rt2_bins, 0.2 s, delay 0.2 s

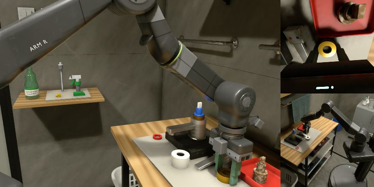R 553 -450 24, 1 0 -100, -61 -79 0, 47. Camera -60 -506 410, 85 46 -26, 48 -88 1

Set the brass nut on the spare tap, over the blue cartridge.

0 129 128 146 128 128 133 168
